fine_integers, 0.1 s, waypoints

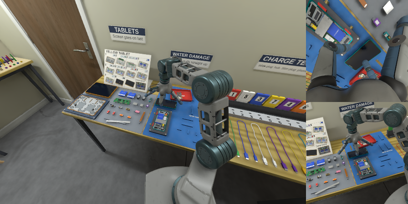R 567 78 81, -1 0 -100, 94 -33 -1, 56, tips 0 -37 158, 124 0 138, 0 38 158, -124 0 138. Base. Camera 21 161 632, 70 -2 -72, -3 -100 0
56663,7756,8137,-25545,-18135,182,5581,0,-3720,15760,12390,0,13826,0,3761,15771,-12402,0,13814,0,0,0

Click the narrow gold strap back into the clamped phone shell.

66689,5356,6700,-25536,-18323,58,5563,0,-3728,15757,12380,0,13757,0,3796,15760,-12317,0,13829,80,1,-2
